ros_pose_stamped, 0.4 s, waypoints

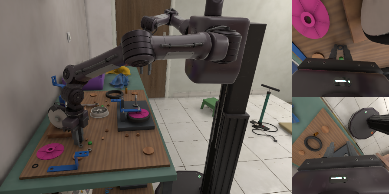R 335 -261 184, 0 0 -100, -89 45 0, 41. L 612 220 25, 0 0 -100, -29 -96 0, 19. Base. Camera 343 912 531, -1 -92 -40, -100 0 2
right_pose: {position: {x: 0.3352, y: -0.2614, z: 0.1836}, orientation: {x: -0.525, y: 0.851, z: 0.001, w: 0.000}}
right_gripper: {position: 0.0405}
left_pose: {position: {x: 0.6118, y: 0.2201, z: 0.0246}, orientation: {x: -0.989, y: 0.147, z: 0.001, w: 0.000}}
left_gripper: {position: 0.0192}
base: {forward: 0.0000, left: 0.0000, turn_left: 0.000}

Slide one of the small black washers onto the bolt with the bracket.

right_pose: {position: {x: 0.3349, y: -0.2611, z: 0.1839}, orientation: {x: -0.525, y: 0.851, z: 0.001, w: 0.000}}
left_pose: {position: {x: 0.5916, y: 0.2065, z: 0.1054}, orientation: {x: -0.989, y: 0.147, z: 0.000, w: 0.000}}
left_gripper: {position: 0.0144}
